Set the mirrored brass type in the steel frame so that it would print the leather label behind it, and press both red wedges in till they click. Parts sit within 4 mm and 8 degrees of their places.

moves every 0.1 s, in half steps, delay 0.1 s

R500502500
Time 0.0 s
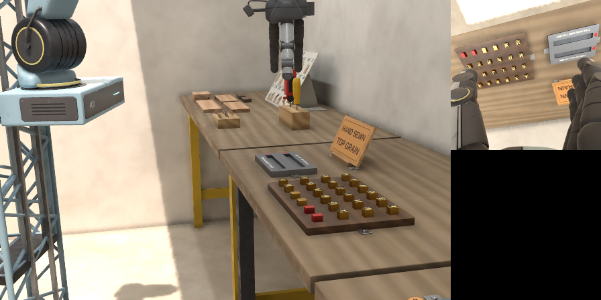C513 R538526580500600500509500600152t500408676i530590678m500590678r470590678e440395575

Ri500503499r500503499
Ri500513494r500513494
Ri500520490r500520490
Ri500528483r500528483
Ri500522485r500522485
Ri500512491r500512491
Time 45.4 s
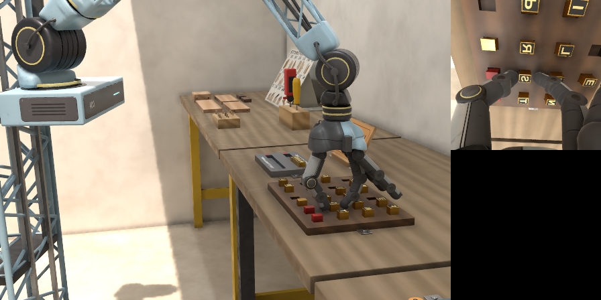C513 R557592524500600500598500519021t500477676i530624657m500521678r470625657e484438550

Rt500502499m500498499
Rt500504498i500499501m500494497r500498501
Rt500506497i500495505m500490496r500494505
R500502500t500507497i500491508m500489496r500493506
R500490500t500507497r500492506
R501474502t500507498i500492506r500492506
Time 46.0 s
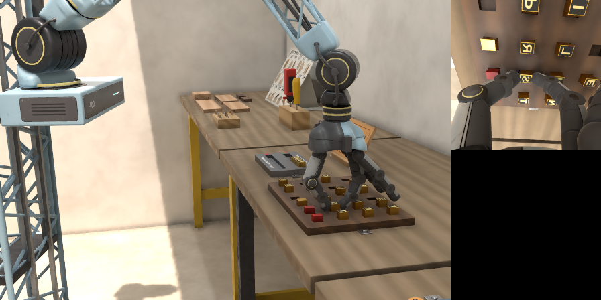C513 R557592524500600500598500519015t500479675i530620661m500518678r470620661e484438550

R500462510i500492506m500489496r500492506
R498462524i500492505r500492505
R498470547i500493505r500492505
R495480566r500492505
R494488585i500496502r500492505
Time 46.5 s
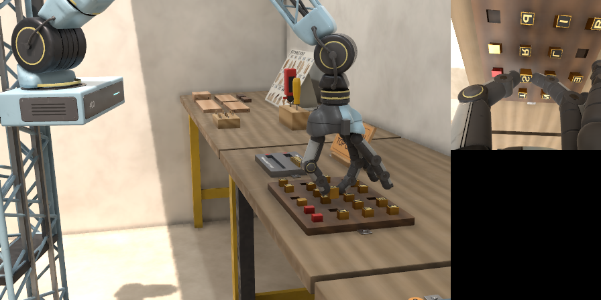C513 R557583531500600500598500519015t500479675i530608670m500518677r470607670e480430556

R493494598i500501500r500492504
R494498605
R494500605i500498501r500496502
R491502604r500496502
R493502603
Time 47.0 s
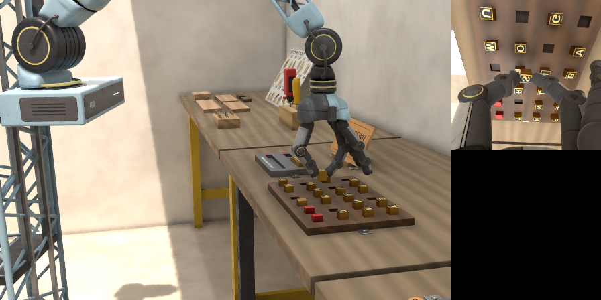C513 R555582555500600500598500519015t500479675i530606671m500518677r470598675e480426568

R494502605i500496502
R494502605
R493502603
R493500603i500497501
R494500605
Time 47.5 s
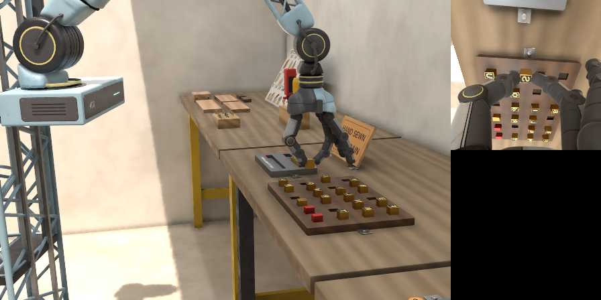C513 R552582583500600500598500519015t500479675i530601674m500518677r470595677e480423584

R494502605i500497501
R493502603i500496501
R493502603
R494500605
R494502602
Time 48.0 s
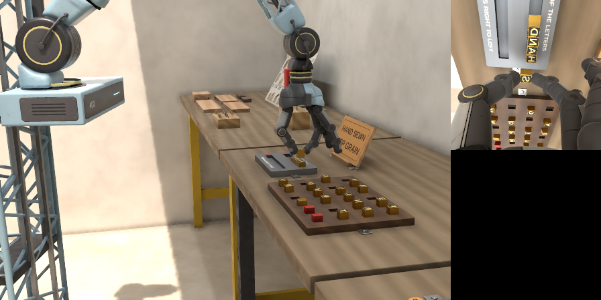C513 R550582611500600500598500519015t500479675i530595676m500518677r470595677e480422600

R494506592
R495510576
R497514552
R498520531
R500528513
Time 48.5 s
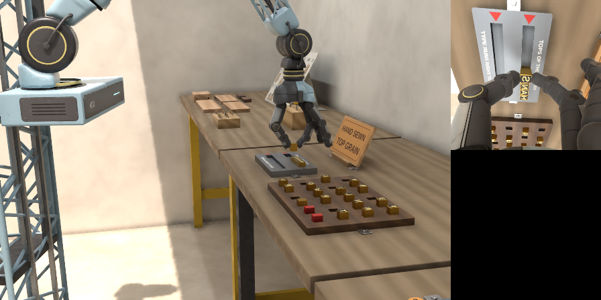C513 R548584634500600500598500519015t500479675i530594676m500518677r470595677e480424614

R500530500
R501520494
hold
hold
R498502501
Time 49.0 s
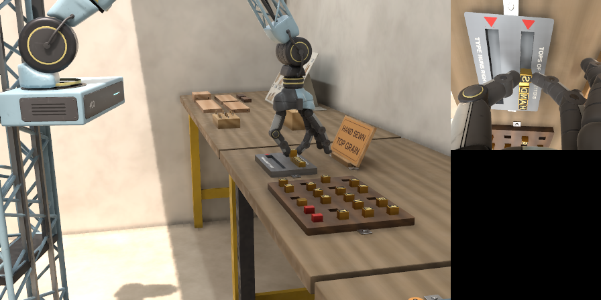C513 R548589634500600500598500519015t500479675i530594676m500518677r470595677e482427615

hold
R499506498
R500508497
R500510497
R499510498
R499510498
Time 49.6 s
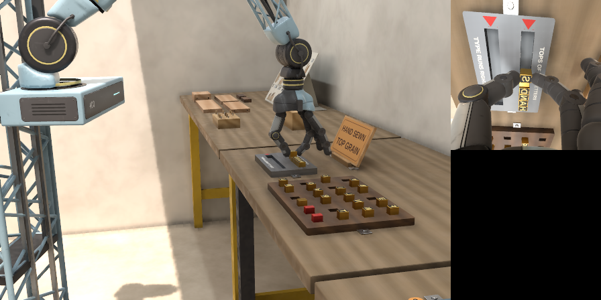C513 R548590634500600500598500519015t500479675i530594676m500518677r470595677e483428615

R500508497
hold
R500504497t500505498m500492497
Rt500502499m500497499
R499504498t500499500m500501500
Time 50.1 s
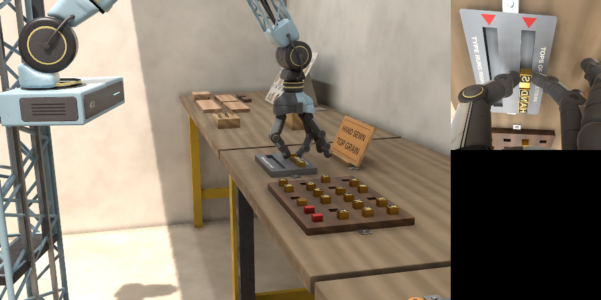C513 R548592633500600500598500519015t500479675i530594676m500518678r470595677e484428614

hold
Rt500499500m500501500
Rt500499500
Rt500497500i500502499m500503500r500502499
Rt500496500
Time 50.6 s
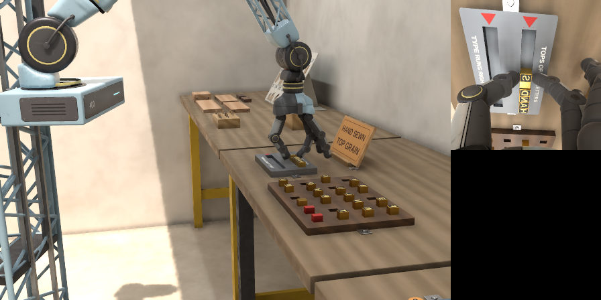C513 R548592633500600500598500519019t500478676i530594676m500520678r470595677e484429614

R500500500t500497500i500507497r500507497
R500490500i500517491r500517491
R502480499i500520488m500501500r500521487
R503472488500504500500i500516490r500518487
R508472474500512500500i500512491r500513490
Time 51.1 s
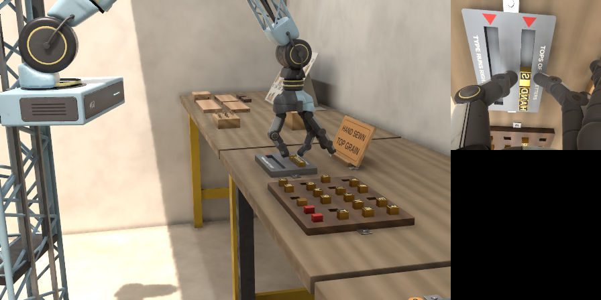C513 R548589633500600500598500519025t500474676i530612666m500523678r470613666e482426613

R516476451500534500500i500509493r500508493
R523484430500558500500i500507495r500505496
R528492411498578501500
R533496398498590501500
R535500391500596500500
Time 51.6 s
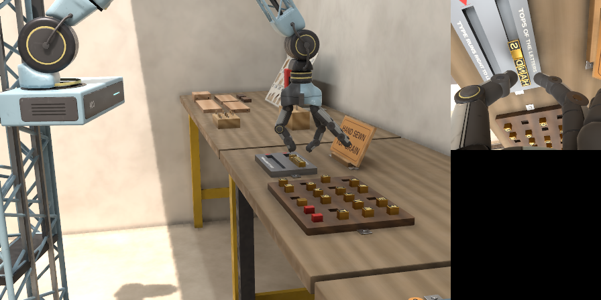C513 R553584619500600500598500479026t500474676i530625657m500523678r470624657e481425611

R534502389499596498500i500502498
R534502389499596498500
R534502392499596498500r500500499
R535502391497596500500
R535502391498596501500r500501499
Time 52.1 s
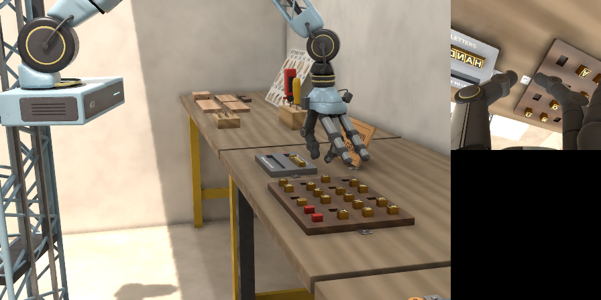C513 R563583590500600500545500411026t500474676i530623659m500523678r470624658e486430607

R535502391499596498500r500503497
R534504389499596498500r500503497
R535502391499596498500r500505496
R537502392497594500500r500503497
R535502391497596500500
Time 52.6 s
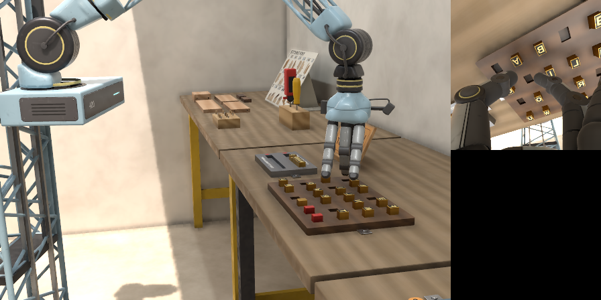C513 R573583561500600501458501409026t500474676i530623659m500523678r470621661e495441603

R534504392499594498500r500504496
R531506404499584498500r500503497
R524510419499570498500
R516514445499550498500
R509516466499532498500r500503497
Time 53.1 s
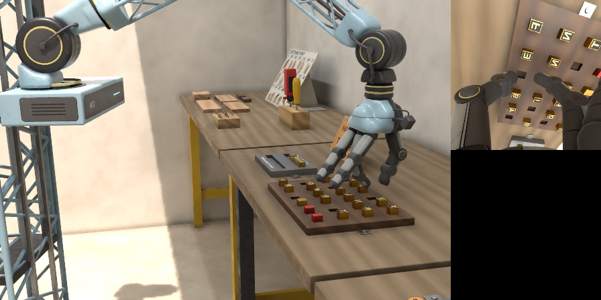C513 R582584535500600500406500467026t500474676i530623659m500523678r470620661e504456595

R505510484
Rr500503497
R500500500500500500500r500506495
hold
Rr500505496
